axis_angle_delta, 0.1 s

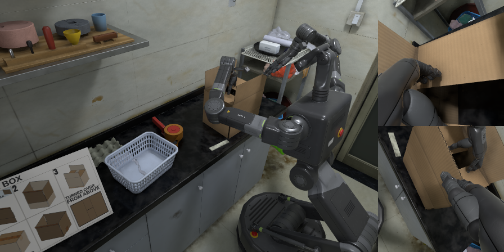R 299 -163 364, -25 -15 -96, 83 48 -29, 27, tips 55 104 74, 26 139 102, 4 154 102, -18 145 98, -40 123 85. L 549 -42 227, 0 0 -100, -40 92 0, 96, tips 15 12 123, 21 -103 125, 4 -107 125, -13 -107 122, -28 -105 102. Base. Camera -244 1065 934, 58 -56 -60, -68 -73 2

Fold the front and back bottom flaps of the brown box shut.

right position: -0.4 0.4 -2.5; rotation: 0.23 0.14 -0.96 1.8; gripper: 2.8; thumb: 0.0 0.0 0.0; index: 0.0 0.4 -0.5; middle: -0.1 0.0 0.0; ring: 0.0 -0.1 0.0; little: 0.0 0.0 0.0
left position: 0.0 0.1 -0.2; rotation: 0.73 0.65 -0.21 0.3; thumb: -0.1 0.0 -0.1; index: 0.0 -0.3 -0.1; middle: 0.0 0.3 0.1; ring: 0.0 0.0 0.0; little: 0.0 0.0 0.0
base: 0.0 0.0 0.0
